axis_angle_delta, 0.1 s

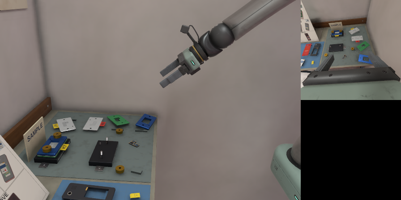R 501 -167 1090, 77 0 -64, 0 -100 0, 110. Base. Camera 523 627 1337, 2 -92 -38, -100 -4 4

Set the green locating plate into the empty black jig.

position: 1.4 -0.6 -1.6; rotation: 0.01 0.37 -0.93 4.8
base: 0.0 0.0 0.0
